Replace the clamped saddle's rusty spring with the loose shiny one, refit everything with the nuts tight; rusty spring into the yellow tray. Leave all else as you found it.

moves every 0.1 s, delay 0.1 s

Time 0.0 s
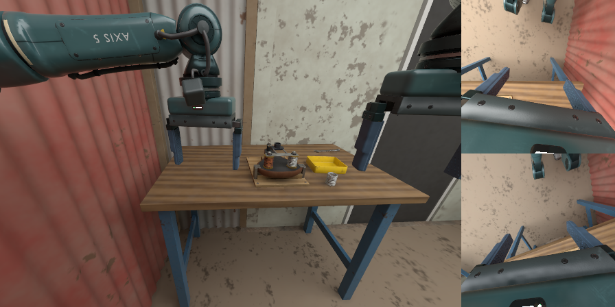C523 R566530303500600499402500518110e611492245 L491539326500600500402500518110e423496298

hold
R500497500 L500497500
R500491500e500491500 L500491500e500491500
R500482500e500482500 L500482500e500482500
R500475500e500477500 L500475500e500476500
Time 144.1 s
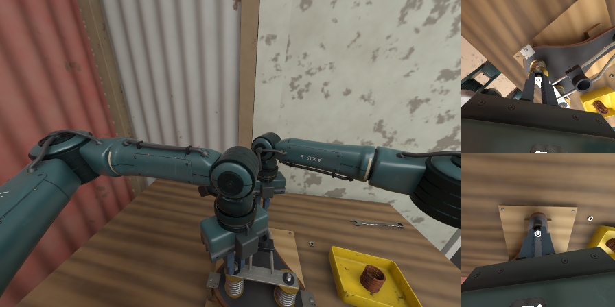C523 R526591347500600500599500487012e582531297 L505584304500600500595500530014e432531319

R500499500500557501500 L500500501501558500500e502506501
R501499500500557501500 L500500501501558500500
R501499500501557501500 L500500501500558500500
R501499500501556500500e498490498 L500500501500557500500
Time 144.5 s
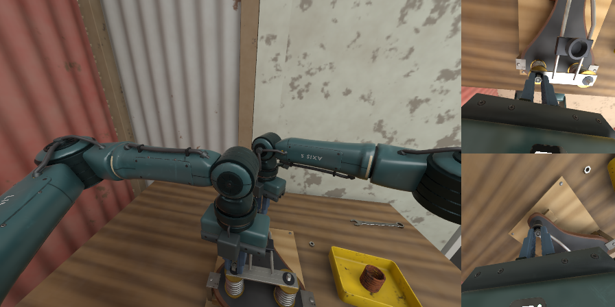C523 R526591347500600500566500425012e582530297 L505584304500600500591500459014e432534320

R501499500500557500500 L500500501501558500500
R501499500500557500500 L500500501501559500500e501506501
R501499500500553500500 L500500501500554500500
R501499500500535500500 L500500501500535500500
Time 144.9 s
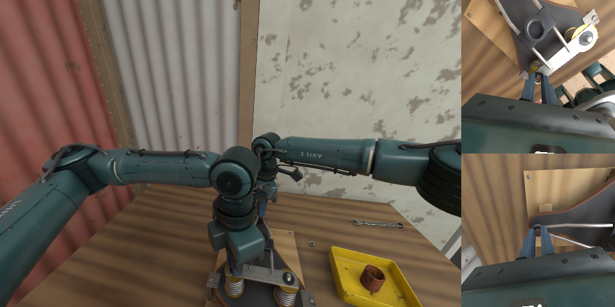C523 R526591347500600500483500401012e581526296 L505584304500600500523500403014e433538321

L500499501501514500500
R501499500500503500500
hold
hold
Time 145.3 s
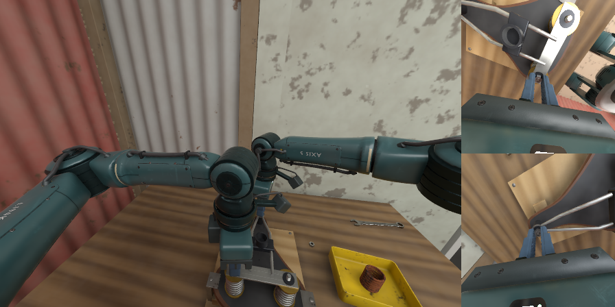C523 R526591347500600500462500408012e580526296 L505584304500600500501500400014e433539321

R500499500500498500513 L500499501500498500511
R500499500500492500500 L500499501500493500500
R500499500500473500500 L500499501501475500500
R500500500500453500500 L500500499500458500500e499492499
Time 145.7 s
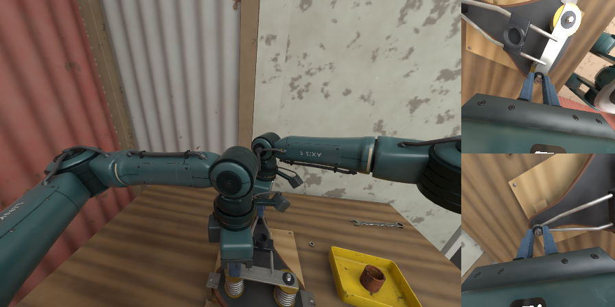C523 R526591347500600500465500406024e580526296 L505584304500600500505500400023e433539321

R500501500500442499500 L500501499500448500500
R500501500500440499500 L500500500500446500500
R500501500499439499500 L500500500500446500500e501491498
R500500500499440499500 L500500500500446500500
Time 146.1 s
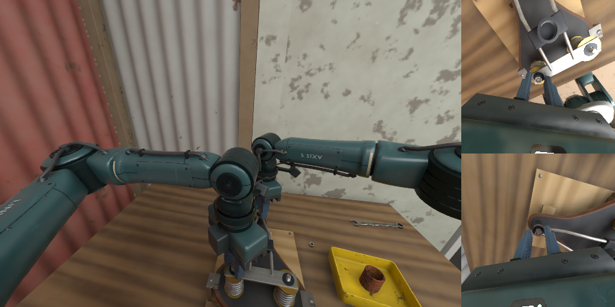C523 R526591347500600500548500412025e582530297 L505585304500600500573500432025e432535320

R500500500500440499500 L500500500500446500500
R500500500500439500500 L500500500500446500500
R500500500499440499500 L500500500500446500500e499490498
R500500500500440499500 L500500500500446500500
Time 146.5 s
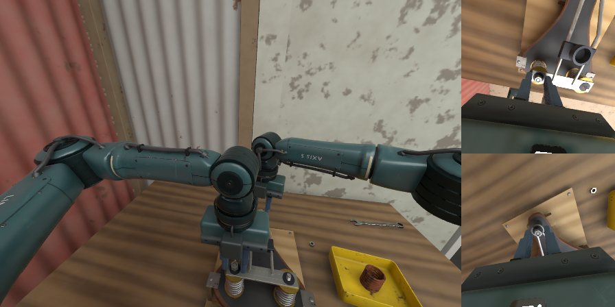C523 R526591347500600500598500480025e582532297 L505584304500600500600500502025e432532319

R499500500500440499500 L500500500500446500500
R500500500499440500500 L500500500500446500500
R500500500499440500500 L500500500500446500500e499491498
R501500500500440499500 L500500500500446499500
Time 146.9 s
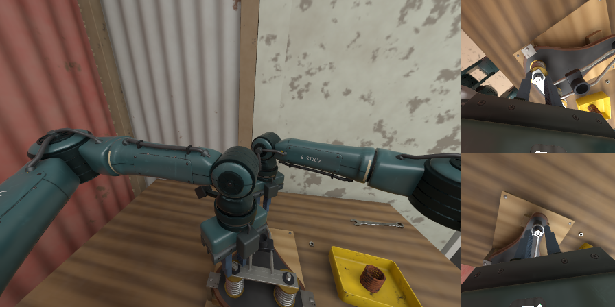C523 R526591347500600500579500561025e582534297 L505584304500600500570500571025e432528319

R500500500500439499500 L500499500500445500500
R500500500499440499500 L500500499500446500500e500489497
R500501500499440500500 L500500500500446500500
R500500500500439500500 L500500500500445500500
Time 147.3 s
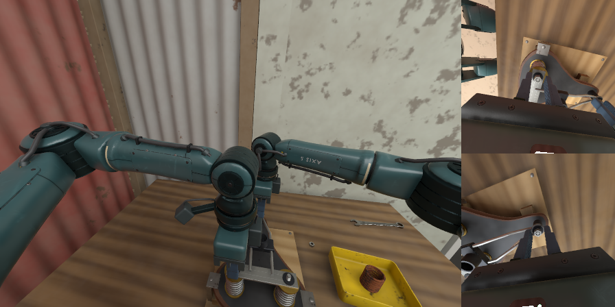C523 R526591347500600500516500599025e583535298 L505584304500600500510500600025e432525318

R500500500500440499500 L500500500500446500500e501488496
R500500500500440499500 L500500500500446500500
R500500500499439499500 L500500500500446499500
R500500500499440499500 L500500500500446499500
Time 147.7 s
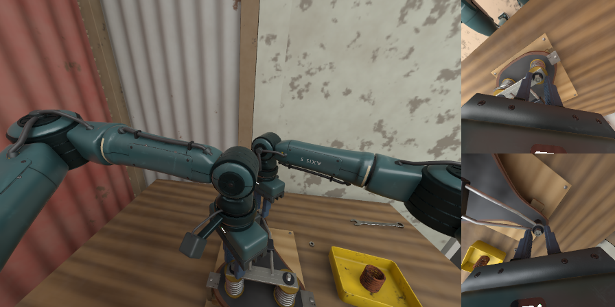C523 R526591347500600501435500576025e583537298 L505584304500600500437500577025e432521316

R500500500499439499500 L500500500500445500500e501489496
R500500500499443500475 L500499500500449500475
R500500500500462500500 L500500500500466500500
R500500500500486500500 L500500500500487500500
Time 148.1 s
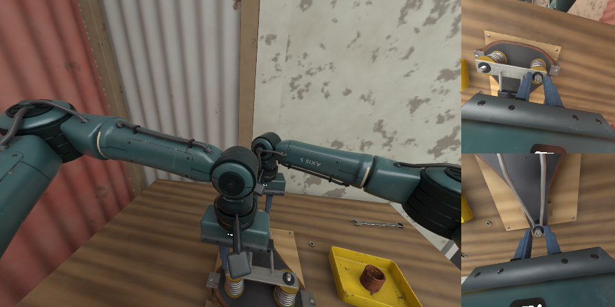C523 R526591347500600500400500502022e583538298 L505584304500600500401500513024e432517315

R500500500500520500500 L500500500500517500500
R500500500500546500500 L500500500500541500500e499507503
R500500500500559500500 L500500500500554500500
R500500500501561501500e501494499 L500500500500555500500
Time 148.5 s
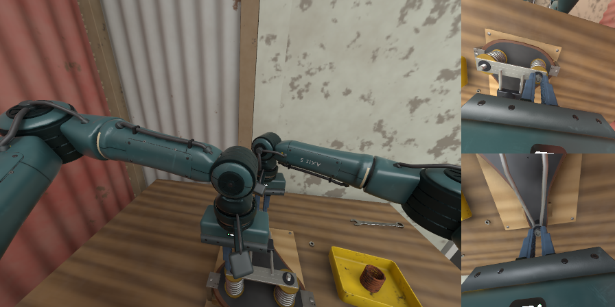C523 R526591347500600500404500529012e583538298 L505584304500600500407500536012e432519316

R500500500501561501500 L500500500500555500500
R500500500501561501500 L500500500500555501500e501508503
R500500500500561501500 L499500500500555501500
R500500500501562501500 L499500500500556500500
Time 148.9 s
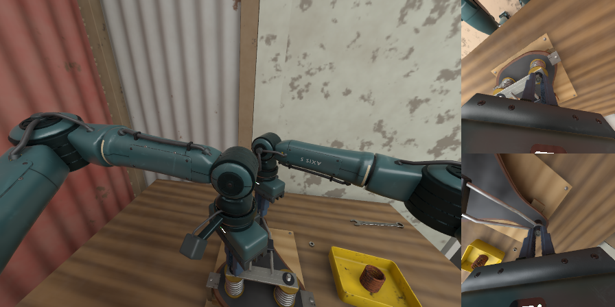C523 R526591347500600500461500592012e583536298 L505584304500600500460500592012e432523317

R500500500501561500500 L499500500500555500500
R500500500501561500500 L499500500500555500500e500508502
R500500500501561501500 L499500500500555501500
R500500501501561501500e500494499 L499500501501555501500
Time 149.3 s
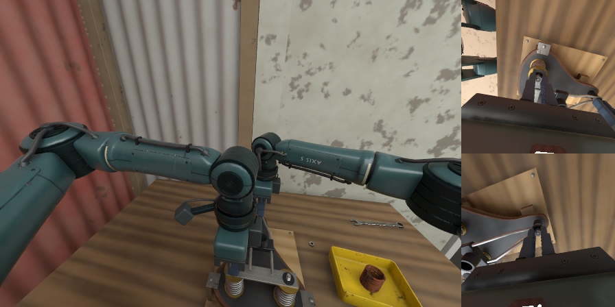C523 R526591347500600500535500594012e583535297 L505584304500600500528500596012e432527318

R500500501500561501500 L499500501500555500500
R500500501500561500500 L499500501500555500500
R500500501501562500500 L500500501500556500500e500508502
R500500501501561500500 L500500501501555500500
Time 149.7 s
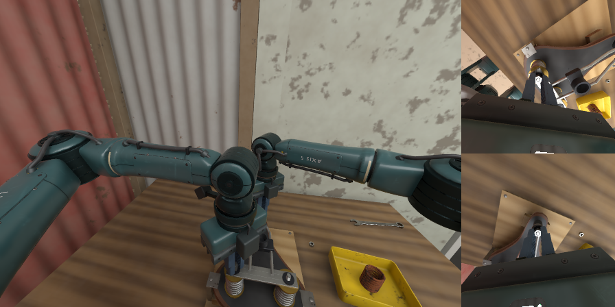C523 R526591347500600500594500533012e582533297 L505584304500600500588500548012e432531319

R500499501501561500500 L500500501501555500500
R500499501501561501500e499492498 L500500501500555500500e502505501
R500499501501561501500 L500500501500555500500
R500499501501561501500 L500500501500555500500
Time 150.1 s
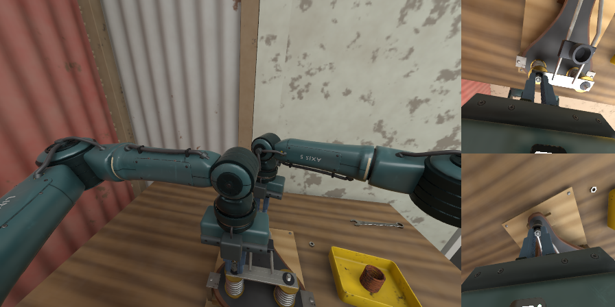C523 R526591347500600500580500440012e582530297 L505584304500600500593500462012e432534320

R501499501501561500500 L500500501501555500500
R501499501501561500500 L500500501501555500500e501505501
R501499501501561501500 L500500501500555500500
R501499500501557501500 L500500501500551500500
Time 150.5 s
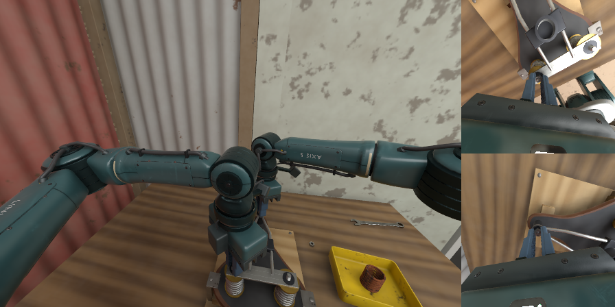C523 R526591347500600500505500400012e581528296 L505585304500600500539500408012e433538321

R501499500500537500500 L500500501500533500500
R501499500500515500500
hold
hold
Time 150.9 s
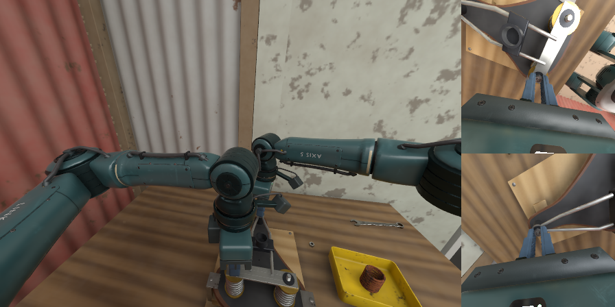C523 R526591347500600500463500407012e581527296 L505585304500600500501500400012e433539321

R501499500500498500513 L500500501500498500513
R500499500500493499500 L500500501500493500500
R500499500500473499500 L500500500500473500500e498493499
R499500500500453499500 L500500499500453500500
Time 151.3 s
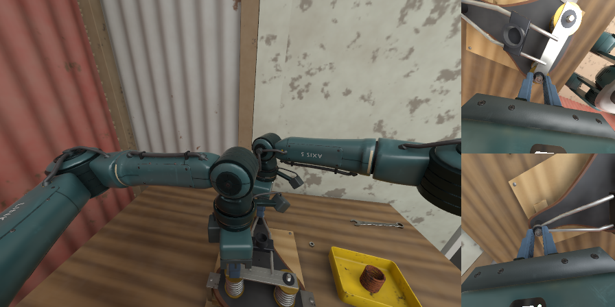C523 R526591347500600500469500405025e581527296 L505585304500600500508500400025e432538321

R501501500499442500500 L500500499500442500500
R501500500499440499500 L501500500500440500500
R500500500500440499500 L500500500500439500500e499489498
R499500500500439499500 L500500500500439500500
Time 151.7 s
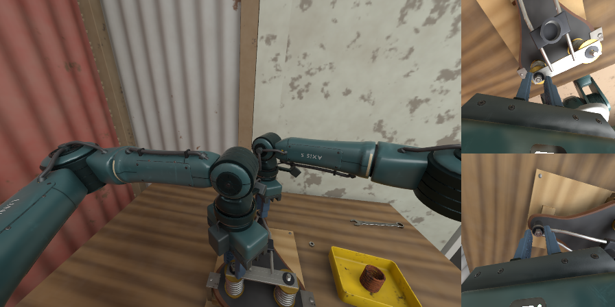C523 R526591347500600500538500408025e582529297 L505584304500600500571500429025e432536320

R500501499499439499500 L500500500500440500500
R500501500499439499500 L500500500500439500500
R500500500500440500500 L500500500500440500500
R500499500500440500500 L500500499500439500500e499490498
